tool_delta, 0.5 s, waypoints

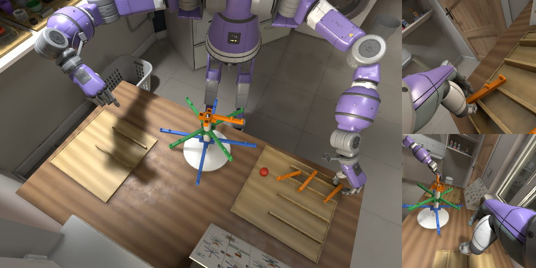R -303 602 497, 25 97 7, 63 -10 -77, 29, tips 15 16 125, 15 77 125, 6 43 74, -10 40 66. L 530 872 283, 1 100 -2, -60 2 80, 24, tips 15 -27 124, 23 -67 126, 6 -67 126, -10 -40 66. Base. Camera 918, -1 86 51, 100 1 0

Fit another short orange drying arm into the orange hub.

R500500500500500500501t500500500i500501500m500501500r500500500 L500500500500500500483t500493500i500510500m500511500r500500500
